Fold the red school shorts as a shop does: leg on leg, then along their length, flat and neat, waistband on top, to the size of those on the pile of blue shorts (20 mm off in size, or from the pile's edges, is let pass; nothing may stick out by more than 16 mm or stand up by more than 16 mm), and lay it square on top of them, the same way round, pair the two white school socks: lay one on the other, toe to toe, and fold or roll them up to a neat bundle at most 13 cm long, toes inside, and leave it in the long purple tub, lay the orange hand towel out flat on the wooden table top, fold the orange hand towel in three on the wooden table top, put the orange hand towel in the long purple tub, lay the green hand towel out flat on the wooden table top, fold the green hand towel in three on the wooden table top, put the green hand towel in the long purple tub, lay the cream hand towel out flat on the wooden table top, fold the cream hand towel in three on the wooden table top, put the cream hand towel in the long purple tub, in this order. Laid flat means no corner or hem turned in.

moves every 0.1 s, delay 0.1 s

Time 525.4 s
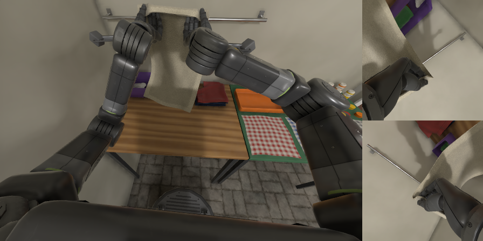C553 R516529374499448586499586552000t516541625i521554626m502549626r487547621l473549610e584557307 L470528385502449586499414449000t516459625i521448626m502453626r488453622l472451609e435593309 E505552

hold
hold
hold
hold
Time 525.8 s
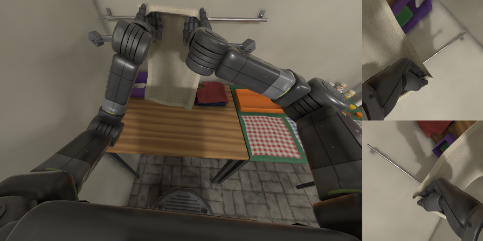C553 R516528373499448585499585552000t516541625i521554626m502549626r487547621l473549610e583557307 L470528384502448586499414448000t516459625i521448626m502453626r488453622l472451609e435593310 E505552

hold
hold
hold
hold
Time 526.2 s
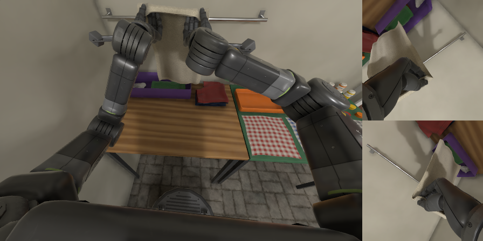C553 R516528373499448586499586552000t516541625i521554626m502549626r487547621l473549610e583557307 L470528384502448586499414448000t516459625i521448626m502453626r488453622l472451609e435593309 E505552

hold
hold
hold
hold
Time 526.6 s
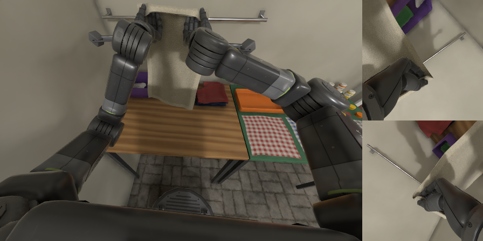C553 R516528373499448586499586552000t516541625i521554626m502549626r487547621l473549610e583557307 L470528384502448586499414448000t516459625i521448626m502453626r488453622l472451609e435593309 E505552

hold
hold
hold
hold
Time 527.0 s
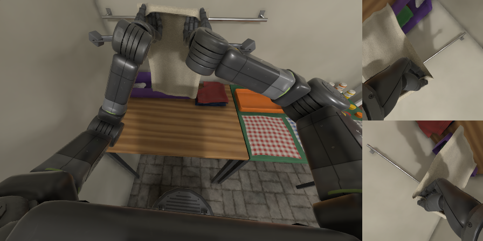C553 R516528373499448586499586552000t516541625i521554626m502549626r487547621l473549610e583557307 L470528384502448586499414448000t516459625i521448626m502453626r488453622l472451609e435593309 E505552

hold
hold
hold
hold
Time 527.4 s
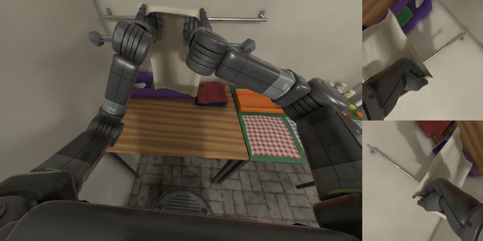C553 R516528373499448586499586552000t516541625i521554626m502549626r487547621l473549610e583557307 L470528384502448586499414448000t516459625i521448626m502453626r488453622l472451609e435593309 E505552

hold
hold
hold
hold
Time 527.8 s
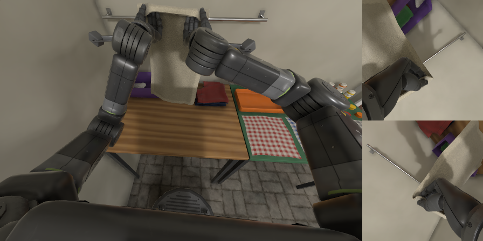C553 R516528373499448586499586552000t516541625i521554626m502549626r487547621l473549610e583557307 L470528384502448586499414448000t516459625i521448626m502453626r488453622l472451609e435593309 E505552

hold
hold
hold
hold
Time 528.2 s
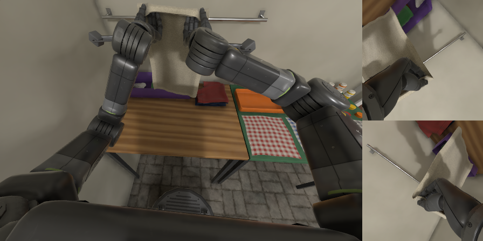C553 R516528373499448586499586552000t516541625i521554626m502549626r487547621l473549610e583557307 L470528384502448586499414448000t516459625i521448626m502453626r488453622l472451609e435593309 E505552

hold
hold
hold
hold
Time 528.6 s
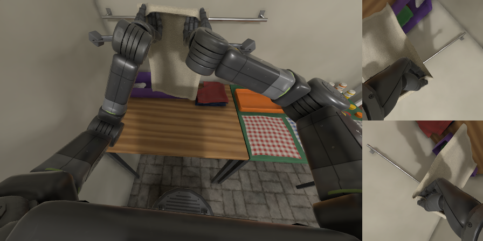C553 R516528373499448586499586552000t516541625i521554626m502549626r487547621l473549610e583557307 L470528384502448586499414448000t516459625i521448626m502453626r488453622l472451609e435593309 E505552

hold
hold
hold
hold
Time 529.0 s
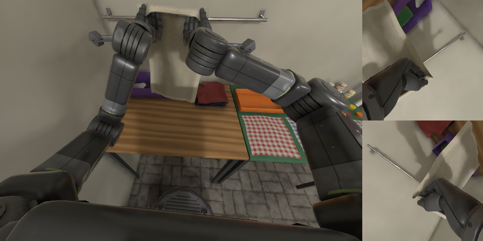C553 R516528373499448586499586552000t516541625i521554626m502549626r487547621l473549610e583557307 L470528384502448586499414448000t516459625i521448626m502453626r488453622l472451609e435593309 E505552

hold
hold
hold
hold
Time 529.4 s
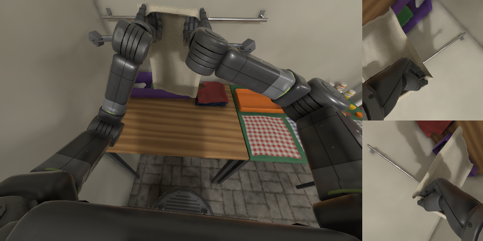C553 R516528373499448586499586552000t516541625i521554626m502549626r487547621l473549610e583557307 L470528384502448586499414448000t516459625i521448626m502453626r488453622l472451609e435593309 E505552

hold
hold
hold
hold
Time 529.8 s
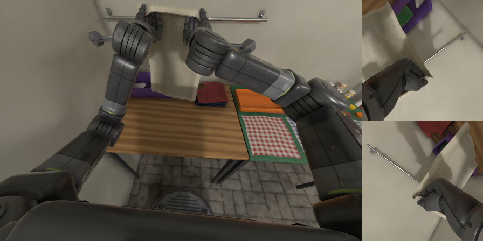C553 R516528373499448586499586552000t516541625i521554626m502549626r487547621l473549610e583557307 L470528384502448586499414448000t516459625i521448626m502453626r488453622l472451609e435593309 E505552

hold
hold
hold
hold
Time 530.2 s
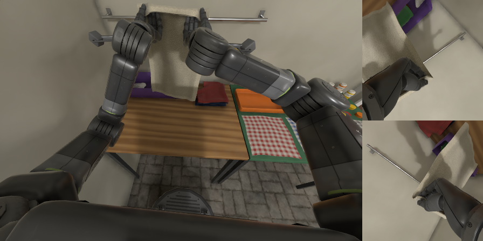C553 R516528373499448586499586552000t516541625i521554626m502549626r487547621l473549610e583557307 L470528384502448586499414448000t516459625i521448626m502453626r488453622l472451609e435593309 E505552

hold
hold
R500501501 L500501501
R500503504499500500500 L499503503499501500500
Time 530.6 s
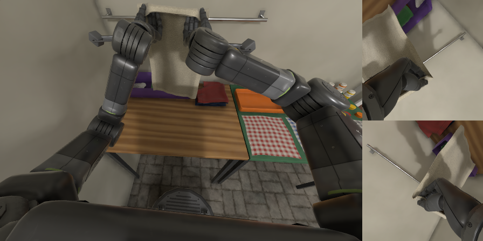C553 R516528373499448586499586552000t516541625i521554626m502549626r487547621l473549610e583557307 L470528384502448586499414448000t516459625i521448626m502453626r488453622l472451609e435593309 E505552

R500505506498500500500 L499505504498501500500
R499505507498500500500 L498505505498501500500
R499506508498499500500 L499505506498501500500
R500507509498499500500 L499506507498501500500
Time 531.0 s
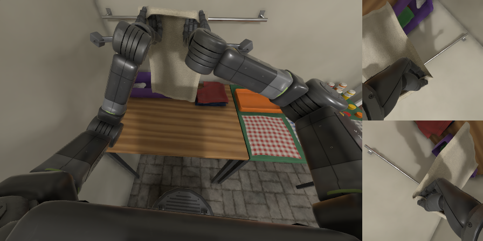C553 R516530376499450587499587550000t516541625i521554626m502549626r487547621l473549610e583558307 L470530386503450587499413450000t516459625i521448626m502453626r488453622l472451609e434593309 E505552

R500507510497500500500 L499507507498501500500
R500507511497500500500 L499508508497501500500
R499507512497499500500 L498508509497501500500
R500509513497499500500 L498508510497502500500
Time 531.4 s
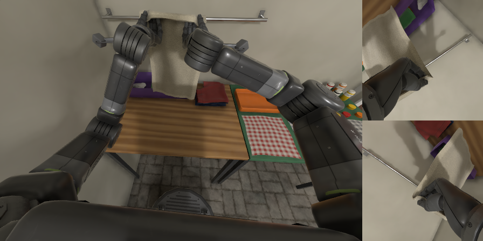C553 R516534381498454589499589546000t516541625i521554626m502549626r487547621l473549610e582559307 L469534390505454589498411454000t516459625i521448626m502453626r488453622l472451609e433594309 E505552

R500509514497500500500 L499508511497502500500
R500509514497500500500 L499508511497501500500
R500509514497499500500 L499509511497501500500
R500509515497499500500 L499509511497501500500
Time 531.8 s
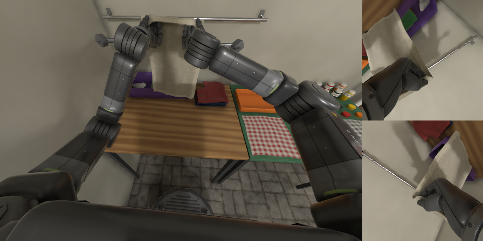C553 R515539388498458591499591542000t516541625i521554626m502549626r487547621l473549610e580560308 L469538395506458590497409458000t516459625i521448626m502453626r488453622l472451609e432593309 E505552

R500508515497499500500 L499508511497501500500e503500501
R500508515496499500500 L499508512497501500500
R501508515496499500500 L499508512497501500500
R501507515497500500500 L500507511497501500500
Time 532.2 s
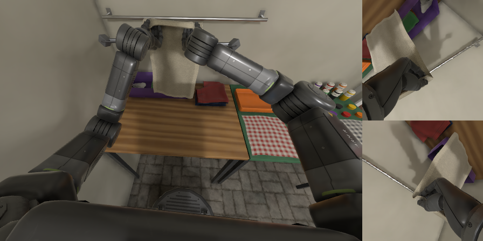C553 R515543395497462593498593538000t516541625i522554626m502549626r487547621l473549610e578560308 L468543401508462592497408462000t516459625i521448626m502453626r488453622l472451609e433593309 E505552

R501507515497500500500 L500507511497501501500e495492503
R500506514 L500507511497501501500e490489504
R500505513498499500500 L499506510497501500500e492491504
R500506513497499500500 L499506510
